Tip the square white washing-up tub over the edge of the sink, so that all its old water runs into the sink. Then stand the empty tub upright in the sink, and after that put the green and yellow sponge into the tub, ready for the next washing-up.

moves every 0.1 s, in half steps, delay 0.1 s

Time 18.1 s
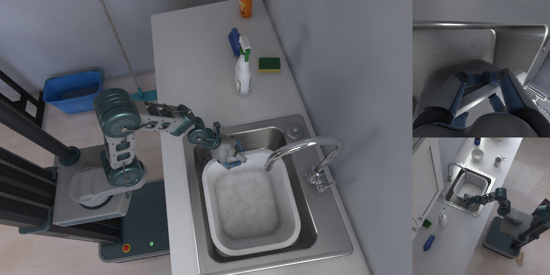C563 R514737342558581490562449441002t500495655i515500658m500516655r485500656e435628334

R496532502t496520487i479502488m492462468r540501466
R496522500t496520487i477502487m492462469r539501466
R497516497t496520487i476502486m492462469r539501466
R499510498t496520487i476502486m492462469r539501466
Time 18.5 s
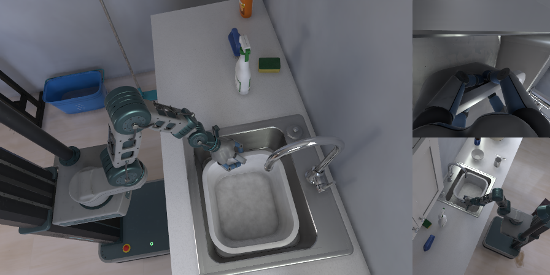C563 R513744342559581491564447444002t500495655i517500659m500516655r485500656e440630337

Rt496519488i475502486m492462469r539501467
Rt496519488i475502486m492462469r539501467
Rt496519488i475502486m492462469r539501467
Rt496519488i475502486m492462469r539501467
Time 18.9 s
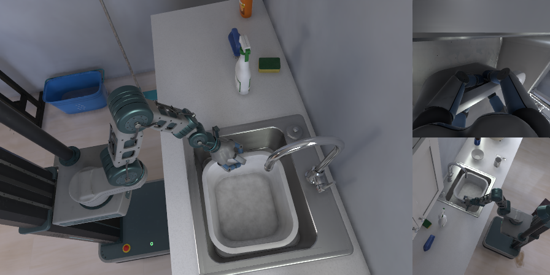C563 R513745342558581490564447444002t500495655i517500659m500516655r485500656e440631338

Rt496519488i475502485m492462469r539501467
Rt496519488i474502485m492462469r539501467
Rt496519488i474501485m492462469r539501467
Rt496519488i474501485m492462469r539501467
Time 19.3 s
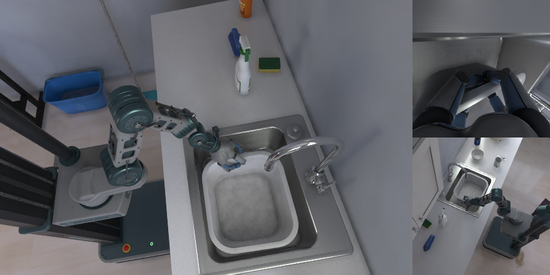C563 R513745342558581490564447444002t500495655i517500659m500516655r485500656e440631338

Rt496519488i474501485m492462469r539501467
Rt496519488i474501485m492462469r539501467
Rt496519488i474501484m492462469r539501467
Rt496519488i474501484m492462469r539501467
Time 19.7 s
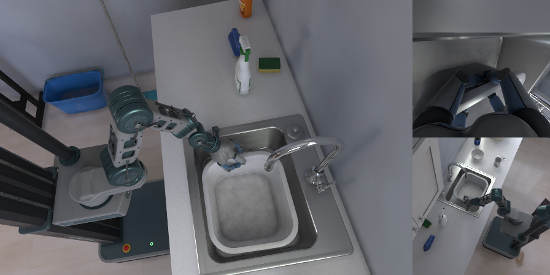C563 R513745342558581490564447444002t500495655i517500659m500516655r485500656e440631338

R500498500503500501500t496519488i473501484m492462469r539501467
Rt496519488i474501484m492462469r539501467
Rt496519488i474501485m492462469r539501468
Rt496519488i475501485m492462469r539501468
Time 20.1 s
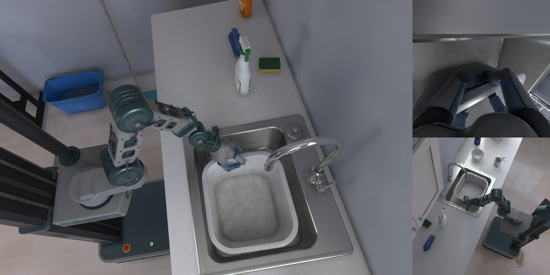C563 R513745342558581489565446446002t500495655i516500659m500516655r485500655e440631339

R500498500503500501500t496519488i475501485m492462469r539501468
Rt496519488i475501485m492462469r539501468
Rt496519488i475501485m492462469r539501468
Rt496519487i475501485m492462469r539501467
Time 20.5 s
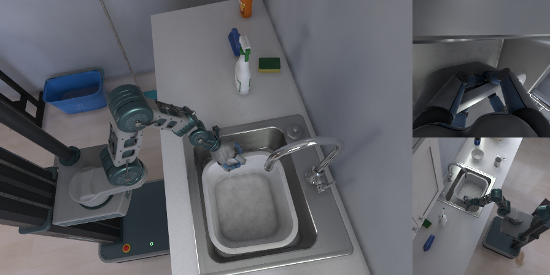C563 R513745342557581488565446446002t500495656i516500658m500516655r485500656e440631339

R500502500504500498500t497516491i480501489m496467476r533501476
R500502500507500497500t499506497i492500497m497487493r514500493
R500502500514502496500t500499500i501500500m500501500r499500500
R502502499t500497500i503500500m500503500r497500500
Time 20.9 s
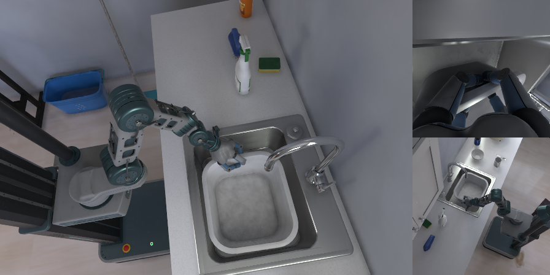C563 R513745342558581488564446446003t500495656i516500659m500517655r485500656e440631339

Rt500495500i504500499m500504500r496500500
Rt500480501i512500498m500517501r484500500
Rt500464501i523500497m500530501r471500500
Rt500473501m500526501
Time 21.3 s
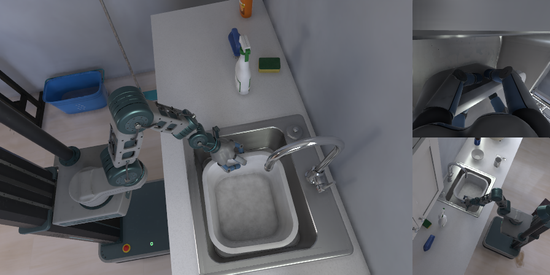C563 R513745342559581492564448443026t500482657i525500659m500527656r474500657e441631337

Rt500486500i510500499m500511500r489500500
Rt500499500i501500500m500496500r503500500
hold
hold
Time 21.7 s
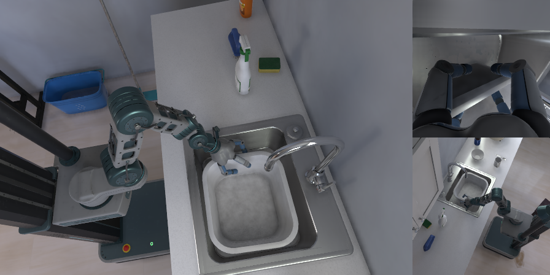C563 R513745342559581492563448443064t500461657i540500657m500544657r457500657e441631337

Ri499500500
hold
hold
hold
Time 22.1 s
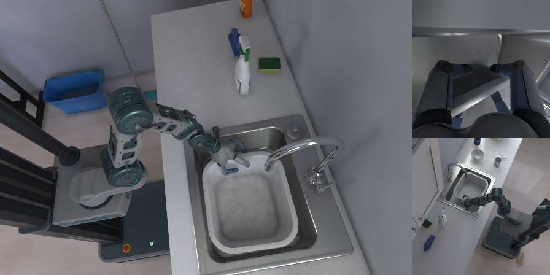C563 R513745342559581492563448443058t500462657i539500657m500539657r462500657e441631337

Rt500497500i503500500m500503500r497500500
hold
hold
hold
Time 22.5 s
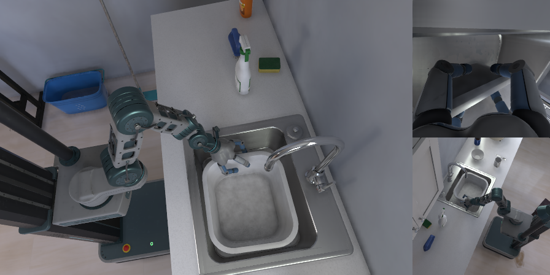C563 R513745342559581492563448443061t500460657i540500657m500540657r460500657e441631337

R500498500
R498492501
R498482505
R499470507
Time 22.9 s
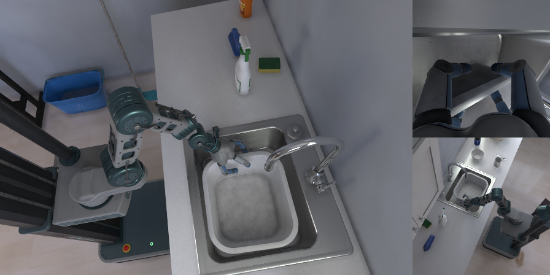C563 R513744342559581492563448443063t500459657i542500657m500541657r459500657e439630337

R500454511503500501500
R502436514
R504420518507500501500
R508410523514502502500
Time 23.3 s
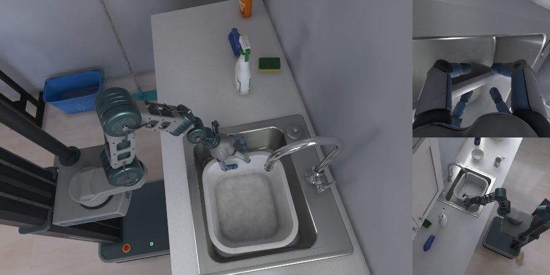C563 R513735345558581493564449442063t500459657i542500657m500541657r459500657e433627334

R515408524519504503500
R522414530524504505500
R528426538531504506500
R533442545536504506500
